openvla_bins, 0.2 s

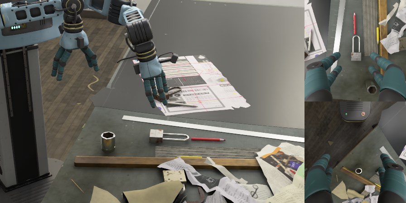R -244 -100 1612, -2 88 47, 81 -25 52, 112, tips 19 -66 131, 19 66 131, -19 66 131, -19 -66 131. L 23 -17 1601, 27 86 43, -7 47 -88, 67, tips 19 42 131, 19 -42 131, -19 -42 131, -19 42 131. Camera 889, 2 -88 -47

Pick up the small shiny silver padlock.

128 130 129 128 128 128 255 128 128 128 128 128 128 128 128 128 128 128 128 127 130 129 128 128 128 154 128 128 128 128 128 128 128 128 128 128 128 128
